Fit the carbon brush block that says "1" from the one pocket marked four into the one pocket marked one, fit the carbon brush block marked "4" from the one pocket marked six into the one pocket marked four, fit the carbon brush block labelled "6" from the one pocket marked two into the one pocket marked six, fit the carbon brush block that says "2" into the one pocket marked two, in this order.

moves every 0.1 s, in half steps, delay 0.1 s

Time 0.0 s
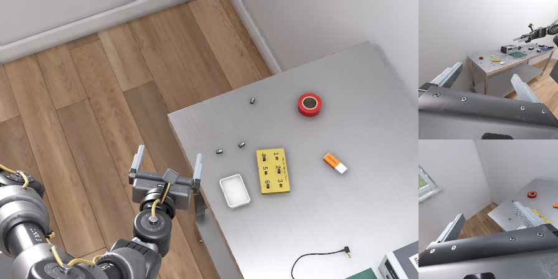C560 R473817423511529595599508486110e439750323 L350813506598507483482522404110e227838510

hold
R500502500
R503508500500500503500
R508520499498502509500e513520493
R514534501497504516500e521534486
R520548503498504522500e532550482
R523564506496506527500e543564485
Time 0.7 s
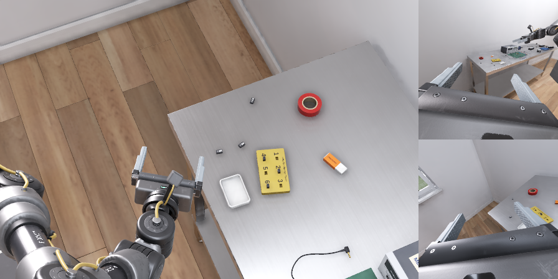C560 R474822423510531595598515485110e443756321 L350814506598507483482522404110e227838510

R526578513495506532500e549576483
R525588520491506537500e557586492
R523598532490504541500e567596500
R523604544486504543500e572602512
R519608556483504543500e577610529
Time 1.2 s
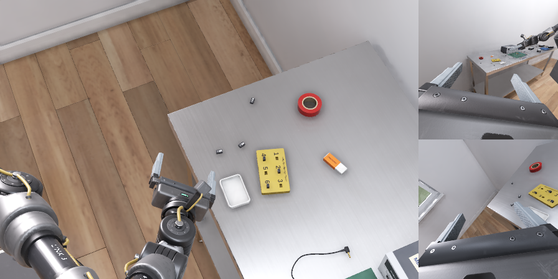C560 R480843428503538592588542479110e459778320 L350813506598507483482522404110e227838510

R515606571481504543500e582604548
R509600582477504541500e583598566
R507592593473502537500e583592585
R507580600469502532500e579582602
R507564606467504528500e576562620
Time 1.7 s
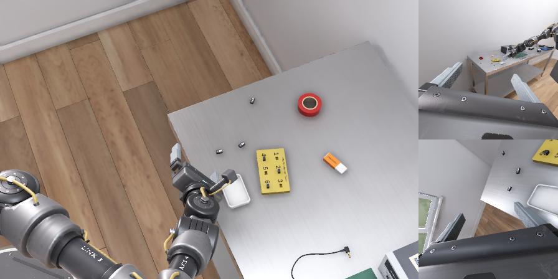C560 R483868447489553584569565467110e479802337 L350814506598507483482522404110e227838510

R509546610465506521500e568538632
R514528604463508514500
R523514593459514506500
R540506571454526499500e536482637 Le500502500
R561504539449536490500e522464628
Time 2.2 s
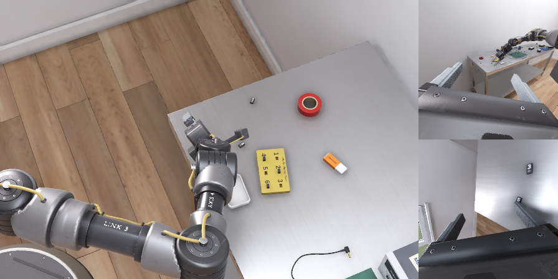C560 R487877472486575565556560443110e492807370 L350814506598507483482522404110e227838510

R584498504448546479500e513448608
R594492473451550471500e505452589
R595486448458550469500e500460564
R593478436465548467500e498466547
R585472432471542466500e497470536
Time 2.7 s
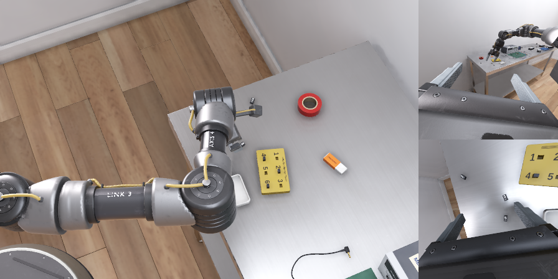C560 R508875469521593531533522408110e493796390 L350814506598507483482522404110e227838510

R573468438477536468500e496472530
R559468445481528472500
R545470457486522476500
R531480468490514484500
R517490483495508491500
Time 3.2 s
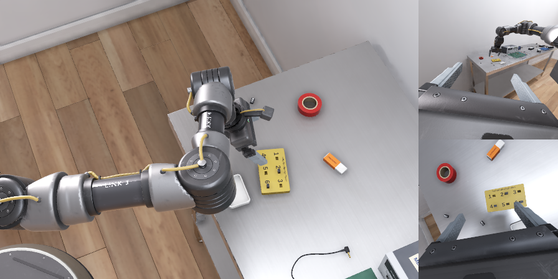C560 R523867457548588507511502401110e492791394 L350814506598507483482522404110e227838510

hold
hold
hold
hold
R501506498500500500460
R501512498500500500460
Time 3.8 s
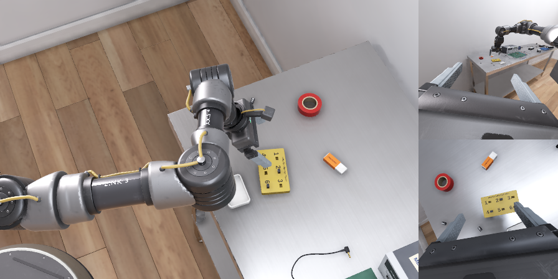C560 R525866455550586505509500400110e492791395 L350814506598507483482522404110e227838510

R504522498500500500460
R504530498500500500460
R505536497500500500460
R506536499500500500460
R506536499500502500462
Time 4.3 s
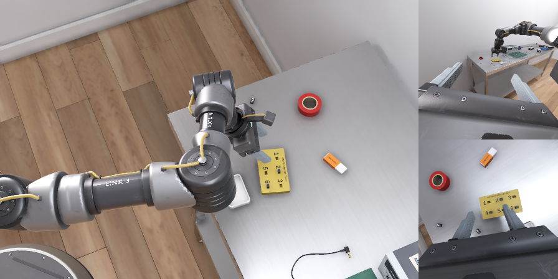C560 R526873455550586505509500400048e493794395 L350814506598507483482522404110e227838510

R506534499
R504528498
R501520498
R500510500
R500506500
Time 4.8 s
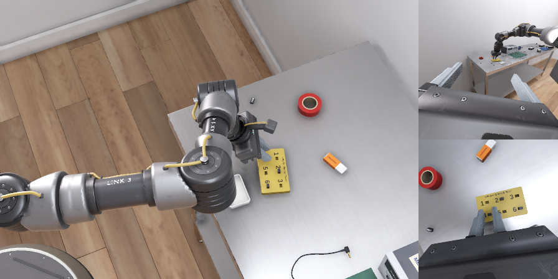C560 R527880455550586504508500400017e493797396 L350814506598507483482522404110e227838510

hold
hold
hold
R500510500
R499518502
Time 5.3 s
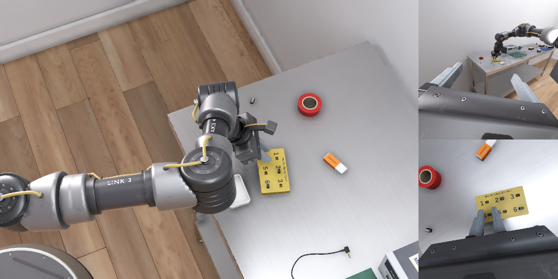C560 R527881455550586504508500400017e493797396 L350813506598507483482522404110e227838510

R500520500
R499514502500498500500
hold
hold
hold
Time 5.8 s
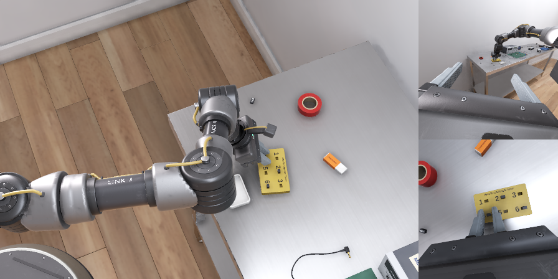C560 R526884455550586504509500400017e493799397 L350813506598507483482522404110e227838510

R500500500500500500482
hold
hold
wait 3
R500496500
R500492500e499488502
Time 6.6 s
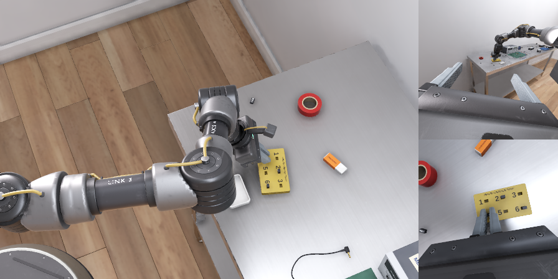C560 R527884455550586504509500400007e493799397 L350814506598507483482522404110e227838510

R500484500e500490500
R501482498e500490497
R511482499
R524486502
R537492504
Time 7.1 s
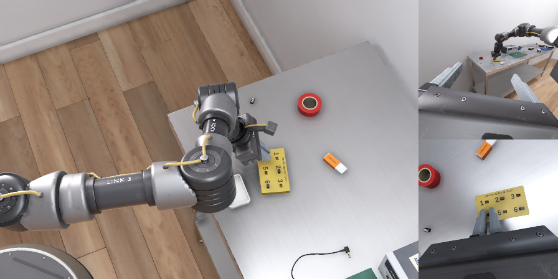C560 R528880455550586504509500400007e493796396 L350814506598507483482522404110e227838510

R543498504
R530504501
R513508500
R500508500
R499506502
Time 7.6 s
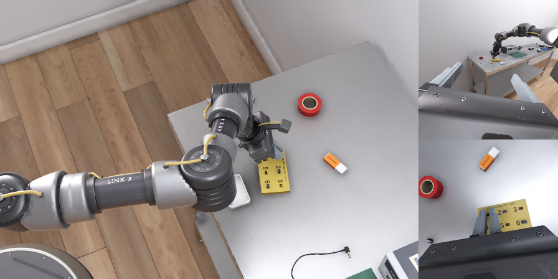C560 R535881456550586504509500400007e493797397 L350814506598507483482522404110e227838510

hold
hold
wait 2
R500500500
R500502500503500500500
hold
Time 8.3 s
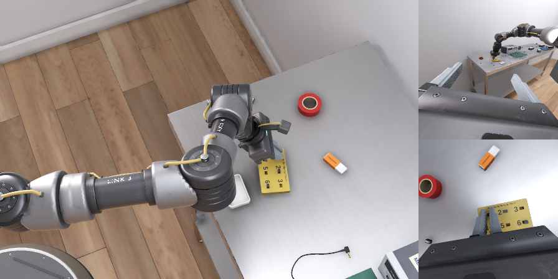C560 R535882456550586505509500400007e493798397 L350814506598507483482522404110e227838510

R501504498
R501504498
R500504500
R500504500
R500506500
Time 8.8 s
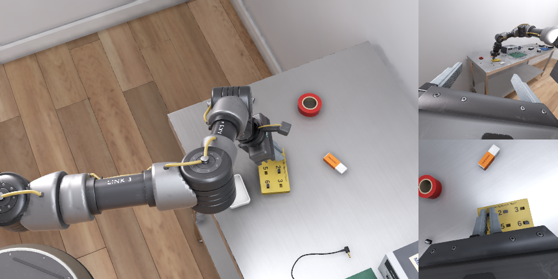C560 R535882456550586506509501400007e493798397 L350813506598507483482522404110e227838510

R500506500
R500506500
R500506500
R498506499
hold
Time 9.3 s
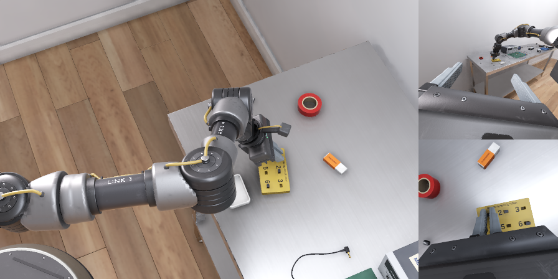C560 R535884456550586505509501400007e493799397 L350814506598507483482522404110e227838510

hold
hold
R500502500500500500510
hold
hold
hold
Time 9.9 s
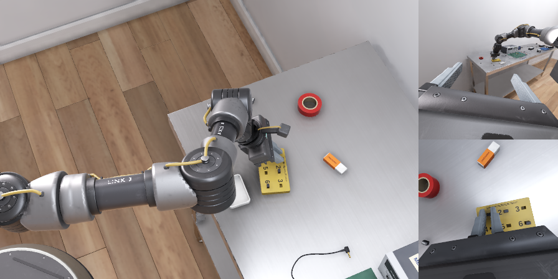C560 R535884456551586506509501400017e493799397 L350814506598507483482522404110e227838510

hold
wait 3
R500488500
R500476497
R496470489
R491476472
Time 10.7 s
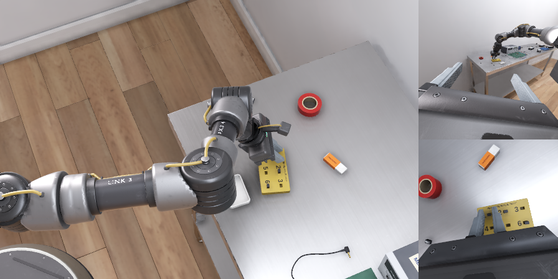C560 R534881455550586506509501400017e493798395 L350814506598507483482522404110e227838510

R481484444499500502500
R474494417
R472498413499502502500
R478502426499502502500
R485506457
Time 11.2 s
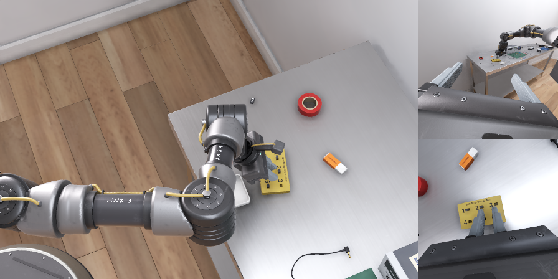C560 R529879438550587505509501400017e493800378 L350813506598507483482522404110e227838510

R495514483
R500514500
R502510501
R500504500
hold
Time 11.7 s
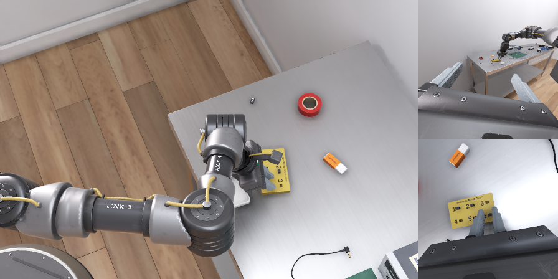C560 R529881436549587504508500400017e493801376 L350814506598507483482522404110e227838510

hold
hold
R500506500
R500512500
R500514500
R500510500
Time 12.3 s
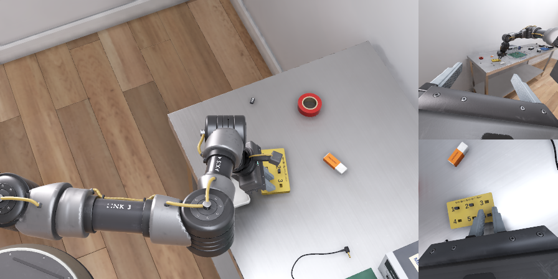C560 R528883436549587504508500400017e493802377 L350813506598507483482522404110e227838510

hold
hold
hold
R499500502500500500482
hold
hold
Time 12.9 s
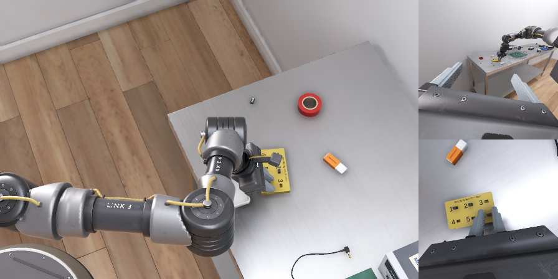C560 R528884436549587504508500400015e493802377 L350814506598507483482522404110e227838510

hold
hold
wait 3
R500496500
R500492500
R500486500
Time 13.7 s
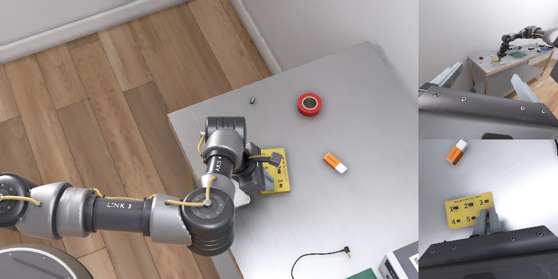C560 R528883436549587504508500400007e493802377 L350814506598507483482522404110e227838510

R499482502
R498482512e502488514
R497486529e502480530
R496490559
R494496580
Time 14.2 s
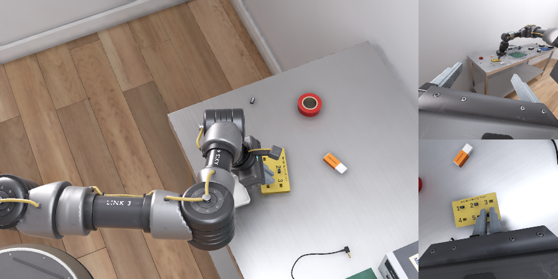C560 R528880442549587504508500400007e493798382 L350813506598507483482522404110e227838510

R493500582
R493502566
R496504537
R500508513
R501508498
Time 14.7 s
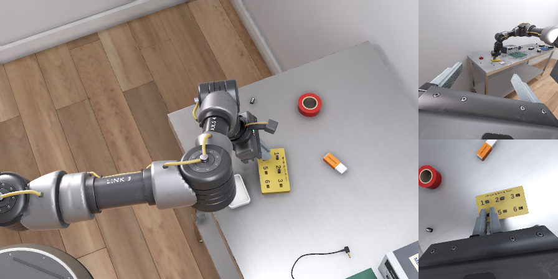C560 R527880455549587504508500400007e493797397 L350814506598507483482522404110e227838510

hold
R499502502
hold
R500500500
hold
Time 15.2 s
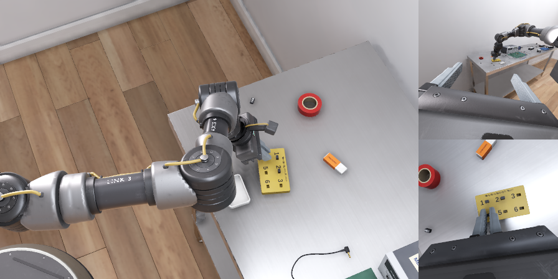C560 R527881455549587504508500400007e493797397 L350814506598507483482522404110e227838510

hold
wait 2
R500502500
R500504500501502498500
hold
R500504500
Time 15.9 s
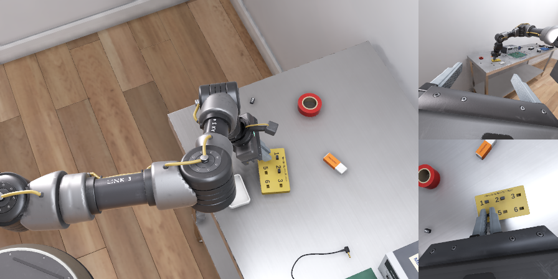C560 R527882455550587504508501400007e493797397 L350814506598507483482522404110e227838510

hold
R498504499
R500504500
R500506500
R500506500
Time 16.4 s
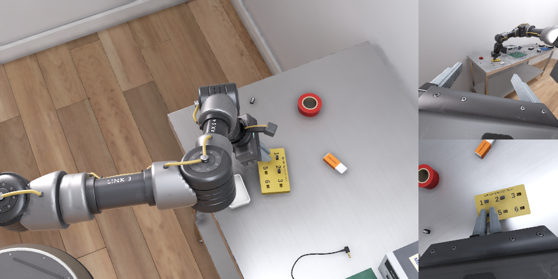C560 R527883455550586504507501400007e493798397 L350814506598507483482522404110e227838510

R498506499
R500506500
R500506500
hold
hold
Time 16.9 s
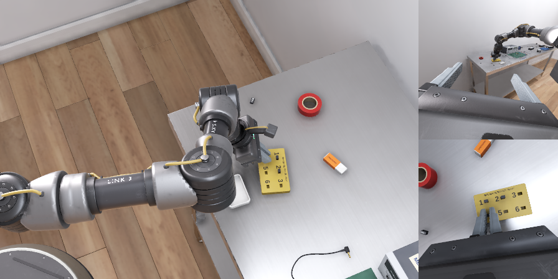C560 R527884455550586504507501400007e493798397 L350813506598507483482522404110e227838510

R500502500502500501510
hold
hold
hold
hold
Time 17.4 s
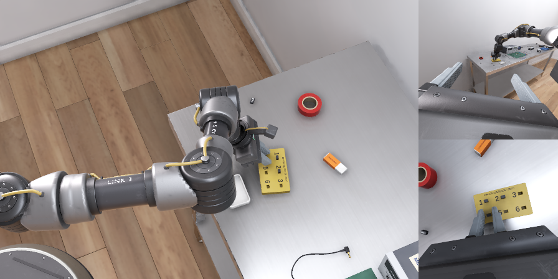C560 R527884455550587505508501400017e493798397 L350814506598507483482522404110e227838510

hold
R500488500
R500478500
R503474497
R508478491
R523484475498500499500
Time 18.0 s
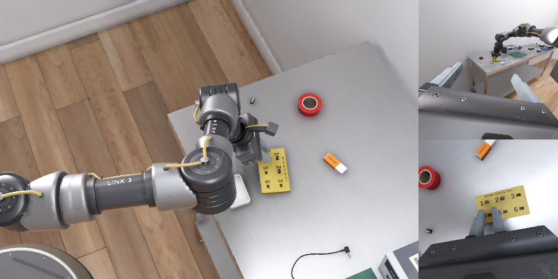C560 R527880454550587505508501400017e493797395 L350814506598507483482522404110e227838510

R537492463
R541496459498498499500
R534500464
R520504478500500497500
R506512492
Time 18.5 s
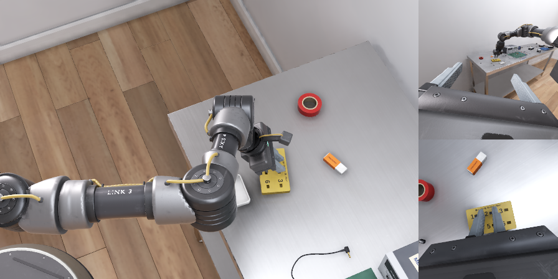C560 R536879446551586504508500400017e493799387 L350813506598507483482522404110e227838510

R500512500
R499510502
hold
hold
hold
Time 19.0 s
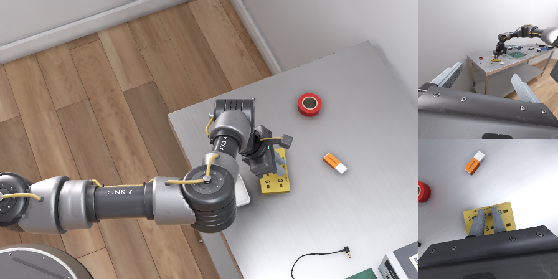C560 R535881446551586504508500400017e493799387 L350813506598507483482522404110e227838510

hold
R500506500
R500512500e499496504
R501514498
R500510500
hold
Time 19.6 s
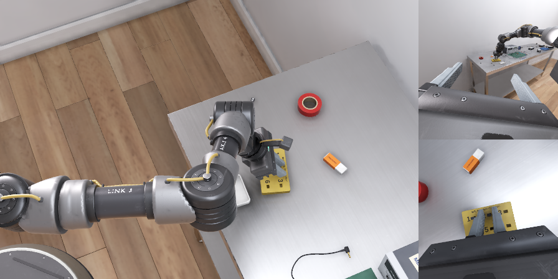C560 R536884446551586504508500400017e493799388 L350814506598507483482522404110e227838510

hold
hold
R500500500500498500482
hold
hold
hold
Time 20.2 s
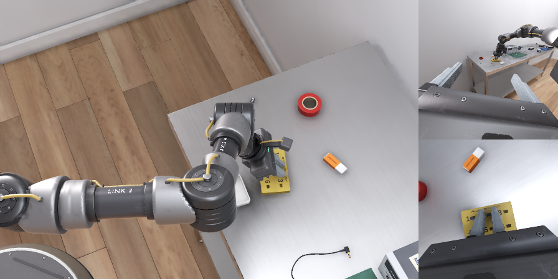C560 R536884446551586505509500400008e493799388 L350813506598507483482522404110e227838510

R500500500
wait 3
R500496500
R500492500
R500486500
R497482497
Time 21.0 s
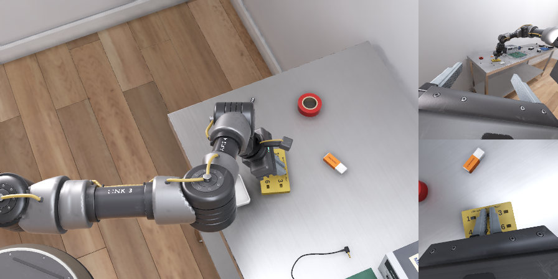C560 R536883446551586505509500400007e493799388 L350814506598507483482522404110e227838510

R487482484
R477486468
R468492451
R463496447
R473504460
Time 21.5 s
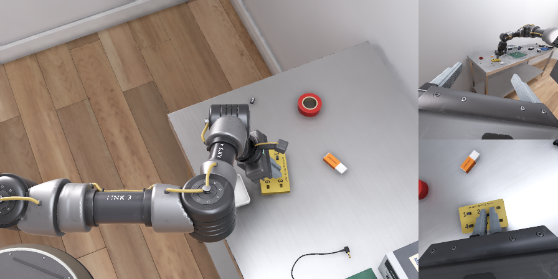C560 R531880440551586505509500400007e493800378 L350814506598507483482522404110e227838510

R490508484
R498510499
R500508503
hold
hold
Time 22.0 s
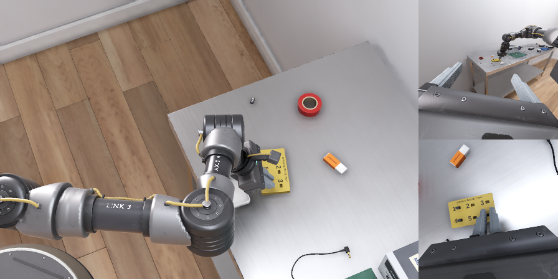C560 R528881436551586504509500400007e493801376 L350814506598507483482522404110e227838510

hold
hold
hold
hold
R498502499503500500500
R498502499504500501500
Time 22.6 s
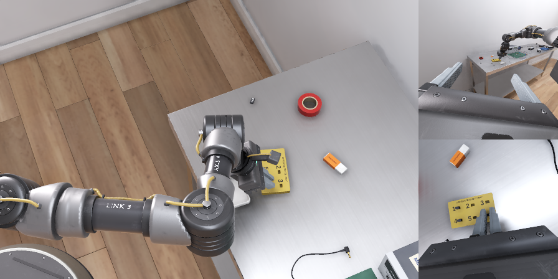C560 R528881436551586505509501400007e493801376 L350814506598507483482522404110e227838510

R501504498
R501504498
R500504500
R499504502
R500506500
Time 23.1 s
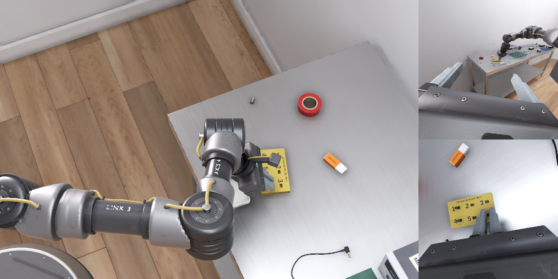C560 R528882436551586506509502400007e493802375 L350814506598507483482522404110e227838510

R500506500
R500504500
R500504500
R500506500
hold
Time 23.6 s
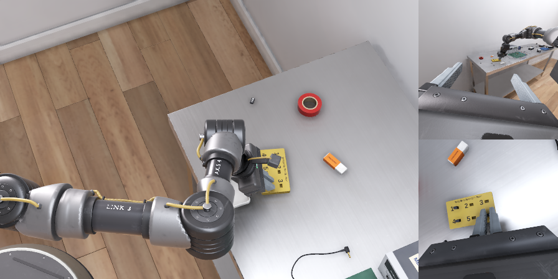C560 R528884436551586506509502400007e493802375 L350814506598507483482522404110e227838510

hold
hold
R500502500500500500510
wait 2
R500500500
hold
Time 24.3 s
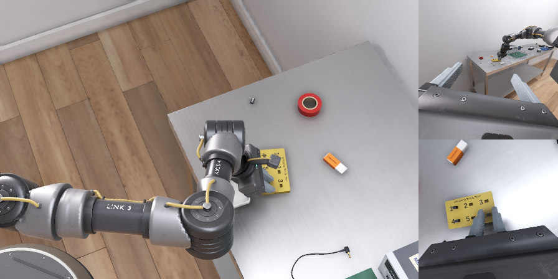C560 R528884436551586506509502400017e493802375 L350814506598507483482522404110e227838510

hold
R500488500
R500476503500498500500
R498472519500490500500
R495474542500478500500
R490478576498462499500
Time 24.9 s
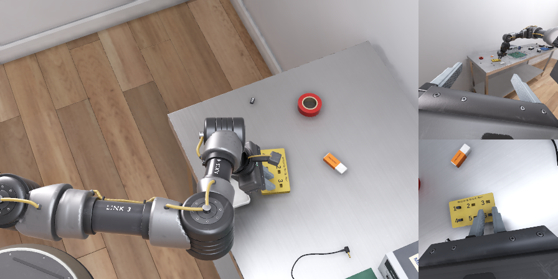C560 R528880438550586508513502401017e493801375 L350813506598507483482522404110e227838510

R486482604500448497500e504482539
R481490623500438497500e504480549
R481496629501434498500
R482498631501432498500
R483500630503432497500
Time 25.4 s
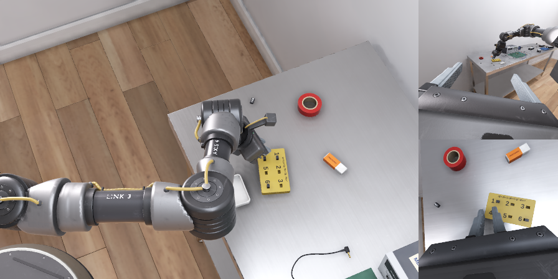C560 R524877465542585530556501417017e493798388 L350814506598507483482522404110e227838510

R483500630503432497500
R482504624503436497500
R485510608504444498500
R486518584503456500500e491504562
R492522555503470500500
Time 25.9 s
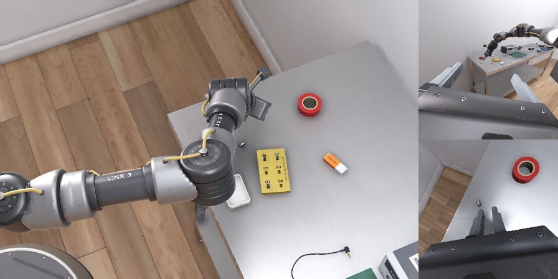C560 R520879495523584549590500457017e492798405 L350814506598507483482522404110e227838510

R496518533501482498500
R499516514
R499512504
R500510500
hold
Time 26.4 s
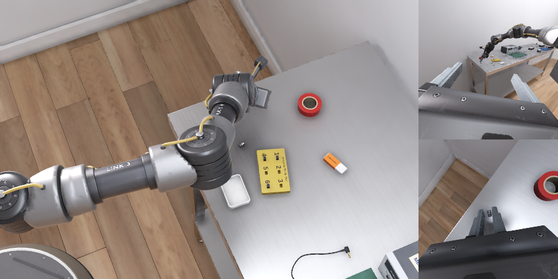C560 R519883501518584551595500467017e491800410 L350814506598507483482522404110e227838510

hold
hold
R500506500
R502512501
R502516501
R502514501
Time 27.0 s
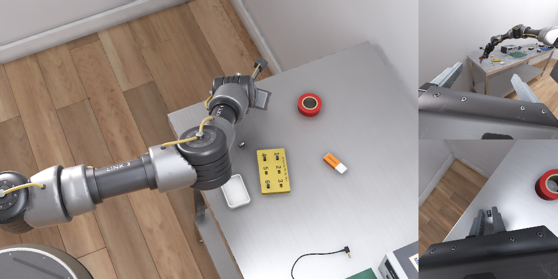C560 R519885501518584551594500467017e491801411 L350814506598507483482522404110e227838510

R500510500
hold
R498502499
hold
hold
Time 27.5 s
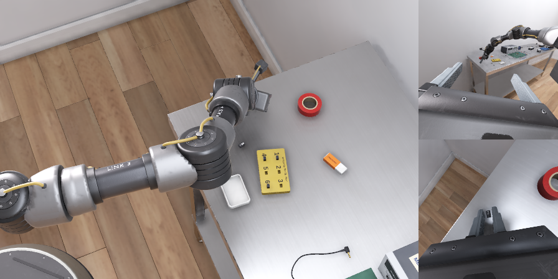C560 R519887501518584551594500467017e491802411 L350814506598507483482522404110e227838510

hold
R500498500500500500482
hold
hold
R500500500
hold
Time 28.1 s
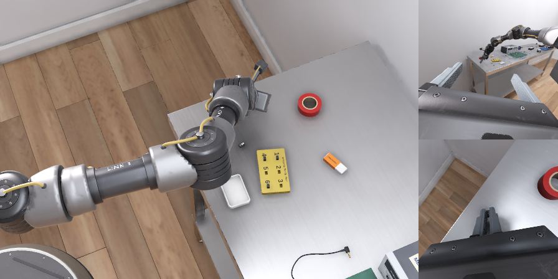C560 R519887501518584551594500467007e491802411 L350814506598507483482522404110e227838510

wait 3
R500492500
R500482497500498500500
R499470489500490500500
R500464477500480500500
R501466457500464500500
